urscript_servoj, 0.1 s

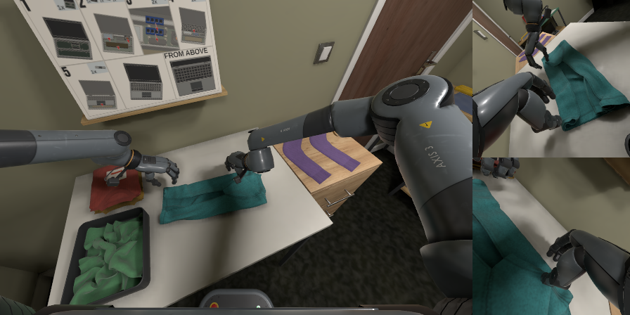R joints 93 36 -115 86 -135 19 -104, 576 7 37, 9 6 -99, 80 59 10, 36, tips 17 20 124, 26 73 125, 6 73 125, -15 73 121. L joints 83 83 -110 107 140 -30 -71, 501 267 77, 1 -3 -100, -32 95 -3, 38, tips 17 -20 123, 26 -73 125, 6 -74 125, -15 -74 121. Torso joints 737. Base. Head 0 49. Camera 129 0 639, 66 0 -75, 0 -100 0
servoj([1.6181, 0.6342, -2.0155, 1.5017, -2.3621, 0.3346, -1.8187]) # right
rq_move(159) # right
set_thumb([0.017, 0.020, 0.124]) # right
set_index([0.026, 0.073, 0.125]) # right
set_middle([0.006, 0.073, 0.125]) # right
set_ring([-0.015, 0.073, 0.121]) # right
servoj([1.4561, 1.4553, -1.9165, 1.8641, 2.4519, -0.5247, -1.2397]) # left
rq_move(155) # left
set_thumb([0.017, -0.020, 0.123]) # left
set_index([0.026, -0.073, 0.125]) # left
set_middle([0.006, -0.074, 0.125]) # left
set_ring([-0.015, -0.074, 0.121]) # left
set_torso([0.737])
set_base([0.000, 0.000, 0.0000])
set_head([0.0001, 0.8494])

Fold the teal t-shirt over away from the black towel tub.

servoj([1.6118, 0.6333, -2.0048, 1.4952, -2.3723, 0.3346, -1.8148]) # right
rq_move(158) # right
set_thumb([0.017, -0.019, 0.123]) # left
set_ring([-0.015, -0.073, 0.121]) # left
set_base([0.000, 0.000, -0.0003])
